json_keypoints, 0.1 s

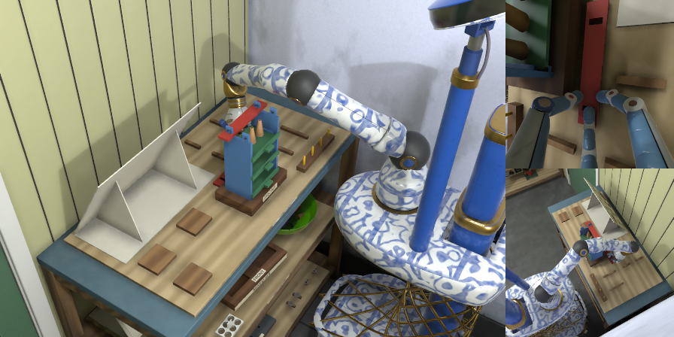R 561 74 35, -34 30 -89, 82 -38 -44, 22, tips 0 -20 147, 18 10 147, -14 7 145. Base. Camera -275 1302 1290, 41 -63 -67, -84 -55 0
{"arm": {"points": [601.8, 37.8, 142.0, 544.4, 81.7, 43.9, 578.3, 65.9, 25.8], "thumb": [0.0, -20.3, 147.0], "index": [17.5, 10.1, 146.9], "middle": [-14.2, 6.9, 145.0]}, "base": [0.0, 0.0, 0.000]}

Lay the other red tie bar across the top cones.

{"arm": {"points": [605.2, 18.5, 140.7, 545.3, 63.5, 44.0, 584.3, 45.4, 23.2], "thumb": [0.0, -20.6, 147.1], "index": [16.6, 9.7, 146.1], "middle": [-21.2, 14.4, 149.0]}}
